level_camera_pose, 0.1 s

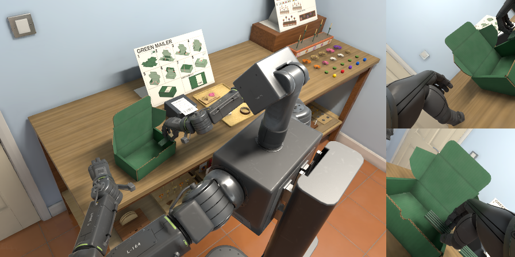R -60 864 900, -25 95 16, -80 -30 52, 16, tips 12 18 104, 18 47 105, 4 46 105, -11 45 103, -23 44 92. L -268 848 680, -20 87 45, 35 50 -79, 53, tips 12 -6 104, 18 -73 105, 3 -72 105, -10 -72 103, -23 -74 92. Base. Camera 1770, 4 67 74, 100 -5 0
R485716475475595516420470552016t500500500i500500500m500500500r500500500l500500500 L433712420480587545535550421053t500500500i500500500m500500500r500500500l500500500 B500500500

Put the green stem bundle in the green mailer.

R470717467476596515420471552001t498521494i499491496m501493497r501496498 L433712420480587545535550421054i500499499
